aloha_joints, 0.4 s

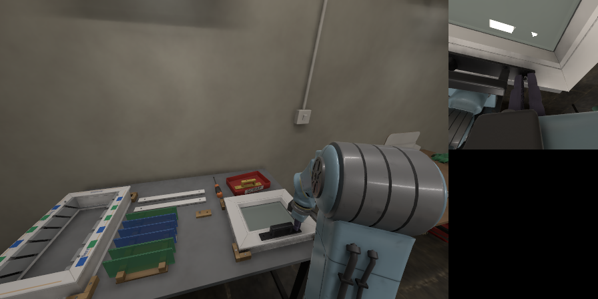R joints 18 8 -15 124 -12 56 -78, 367 -192 64, 1 0 -100, 46 -89 1, 7. Torso joints 355. Camera 30 164 558, 90 -20 -40, -22 -98 0
[0.320, 0.140, -0.265, 2.162, -0.205, 0.975, -1.353, 0.10, 0.355]

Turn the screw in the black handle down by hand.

[0.231, 0.147, -0.356, 2.158, -0.185, 0.976, -0.544, 0.00, 0.355]
